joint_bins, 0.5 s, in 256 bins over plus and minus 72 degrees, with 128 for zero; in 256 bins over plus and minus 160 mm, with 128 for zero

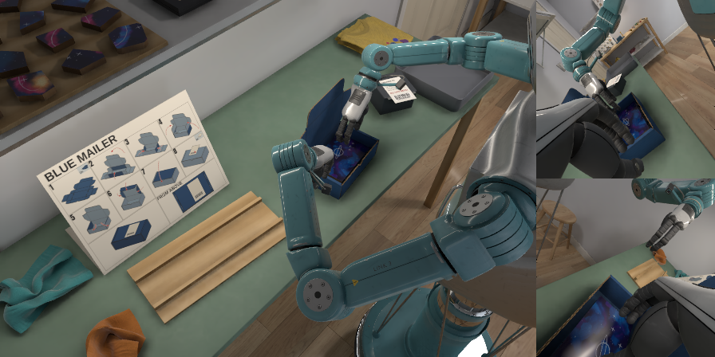R joints 65 38 -69 88 95 -64 -52, 480 -113 897, 0 3 -100, -1 100 3, 54, tips 15 8 124, 21 77 126, 4 77 125. L joints 47 39 -40 107 84 -78 -38, 437 124 954, 0 -10 -100, -9 99 -10, 21, tips 16 -29 124, 21 -65 125, 4 -64 125. Torso joints 323. Base. Camera 96 793 1856, 38 -51 -77, -80 -60 1

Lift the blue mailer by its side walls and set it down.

123 135 132 121 142 129 108 82 128 137 127 128 121 127 128 123 128 129 112 122 109 124 135 115 33 128 125 128 128 130 128 128 129 128 128 128 128 128
